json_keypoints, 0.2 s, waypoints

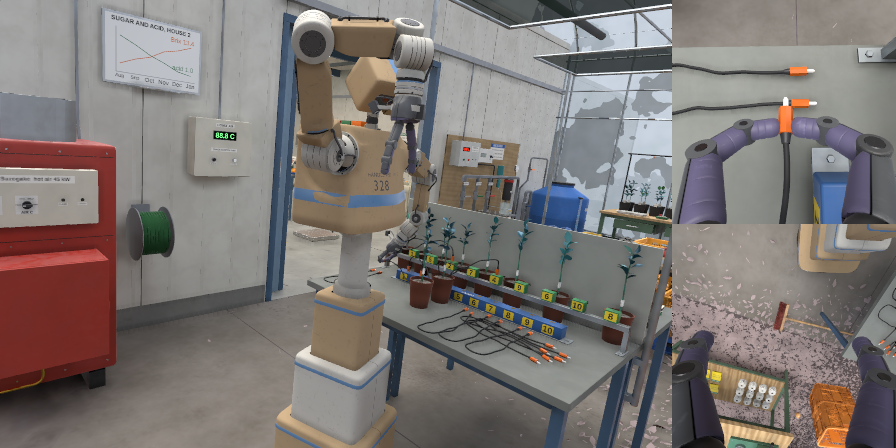R 274 -363 582, 0 0 -100, 0 100 0, 126, tips 0 -74 146, 0 74 147. L -178 645 74, -55 17 -82, 28 96 1, 7, tips 0 13 130, 0 -10 130. Base. Camera 648 -1255 625, -49 85 -18, 85 52 9
{"right": {"points": [274.4, -363.2, 701.8, 274.2, -436.2, 581.7, 274.2, -290.1, 581.8], "thumb": [0.0, -74.4, 146.1], "index": [0.0, 73.6, 146.7]}, "left": {"points": [-112.9, 625.3, 173.0, -174.6, 658.4, 74.7, -182.1, 632.4, 74.3], "thumb": [0.0, 13.5, 129.7], "index": [0.0, -10.2, 130.3]}, "base": [0.0, 0.0, 0.000]}

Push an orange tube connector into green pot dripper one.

{"right": {"points": [274.4, -363.6, 701.6, 274.3, -436.6, 581.6, 274.3, -290.5, 581.7]}, "left": {"points": [-109.1, 651.5, 207.4, -155.4, 663.9, 96.9, -156.4, 644.0, 96.9], "thumb": [0.0, -6.5, 114.7], "index": [0.0, 18.8, 105.3]}, "base": [0.1, -0.1, 0.000]}
